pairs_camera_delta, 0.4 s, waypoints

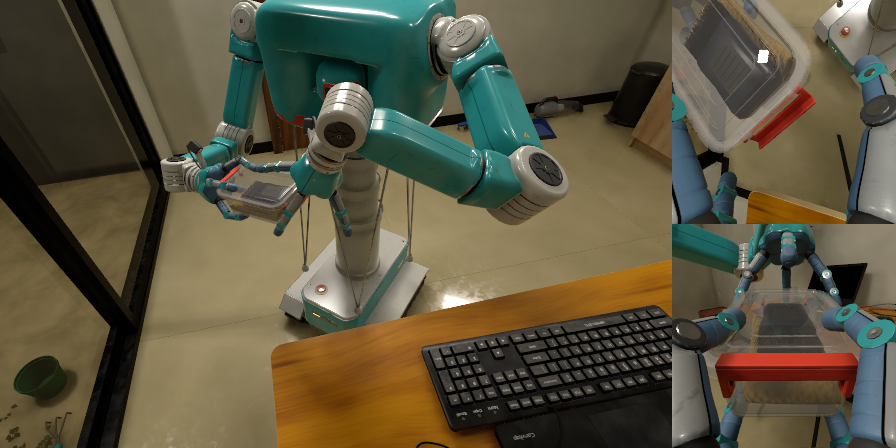R -174 -65 722, 86 22 -47, -23 97 4, 78, tips 0 -46 123, 46 0 123, 0 45 123, -45 0 123. L -60 -36 652, -34 49 81, 49 -64 59, 126, tips 0 72 123, 96 0 109, 0 -73 123, -96 0 109. Camera 565, -4 -74 -67

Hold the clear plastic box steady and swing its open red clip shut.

R: position x=+0 y=+0 z=+0 rotation rx=+0.0 ry=+0.1 rz=-0.1 grip=-15 thumb thumb_x=+0 thumb_y=+26 thumb_z=-6 index index_x=-42 index_y=+3 index_z=-15 middle middle_x=-2 middle_y=-43 middle_z=-15 ring ring_x=+43 ring_y=+3 ring_z=-15 | L: position x=+16 y=+14 z=-5 rotation rx=+2.2 ry=-2.6 rz=+2.7 thumb thumb_x=+0 thumb_y=+0 thumb_z=+0 index index_x=+0 index_y=+0 index_z=+0 middle middle_x=+0 middle_y=+0 middle_z=+0 ring ring_x=+0 ring_y=+0 ring_z=+0
